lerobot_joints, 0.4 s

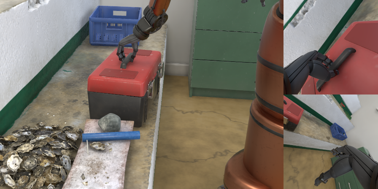R joints -4 28 -6 143 24 -32 -33, 399 -162 395, 0 0 -100, 100 0 0, 81, tips 13 -10 103, 18 89 104, 3 90 105, -11 90 102. L joints 38 72 20 80 44 -34 -62, 579 358 193, 5 -5 -100, -82 -57 -1, 12, tips 13 -25 104, 16 -51 105, 4 -49 105, -10 -50 103. Torso joints 18. Camera -572 1277 667, 70 -60 -39, -64 -76 3
{"right_j1.pos": -3.5, "right_j2.pos": 28.2, "right_j3.pos": -5.9, "right_j4.pos": 143.3, "right_j5.pos": 24.2, "right_j6.pos": -32.3, "right_j7.pos": -32.7, "right_grip.pos": 100, "right_thumb_x.pos": 12.5, "right_thumb_y.pos": -10.3, "right_thumb_z.pos": 103.3, "right_index_x.pos": 17.8, "right_index_y.pos": 89.0, "right_index_z.pos": 104.3, "right_middle_x.pos": 3.3, "right_middle_y.pos": 89.6, "right_middle_z.pos": 105.3, "right_ring_x.pos": -10.6, "right_ring_y.pos": 89.9, "right_ring_z.pos": 102.2, "left_j1.pos": 38.4, "left_j2.pos": 72.1, "left_j3.pos": 20.0, "left_j4.pos": 80.4, "left_j5.pos": 44.4, "left_j6.pos": -33.7, "left_j7.pos": -62.0, "left_grip.pos": 15, "left_thumb_x.pos": 13.2, "left_thumb_y.pos": -24.8, "left_thumb_z.pos": 104.2, "left_index_x.pos": 15.7, "left_index_y.pos": -50.7, "left_index_z.pos": 104.8, "left_middle_x.pos": 4.1, "left_middle_y.pos": -49.1, "left_middle_z.pos": 104.8, "left_ring_x.pos": -10.3, "left_ring_y.pos": -50.3, "left_ring_z.pos": 102.6, "t1.pos": 17.7}

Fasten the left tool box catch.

{"right_j1.pos": -3.3, "right_j2.pos": 28.1, "right_j3.pos": -5.9, "right_j4.pos": 143.5, "right_j5.pos": 23.8, "right_j6.pos": -32.5, "right_j7.pos": -32.6, "right_grip.pos": 100, "right_thumb_x.pos": 12.5, "right_thumb_y.pos": -10.3, "right_thumb_z.pos": 103.3, "right_index_x.pos": 17.8, "right_index_y.pos": 89.0, "right_index_z.pos": 104.3, "right_middle_x.pos": 3.3, "right_middle_y.pos": 89.6, "right_middle_z.pos": 105.3, "right_ring_x.pos": -10.6, "right_ring_y.pos": 89.9, "right_ring_z.pos": 102.2, "left_j1.pos": 37.9, "left_j2.pos": 69.1, "left_j3.pos": 20.1, "left_j4.pos": 83.0, "left_j5.pos": 45.6, "left_j6.pos": -34.3, "left_j7.pos": -61.9, "left_grip.pos": 0, "left_thumb_x.pos": 16.8, "left_thumb_y.pos": -56.4, "left_thumb_z.pos": 88.9, "left_index_x.pos": 16.6, "left_index_y.pos": -32.7, "left_index_z.pos": 97.0, "left_middle_x.pos": 4.3, "left_middle_y.pos": -39.5, "left_middle_z.pos": 100.8, "left_ring_x.pos": -9.7, "left_ring_y.pos": -44.3, "left_ring_z.pos": 100.4, "t1.pos": 18.1}
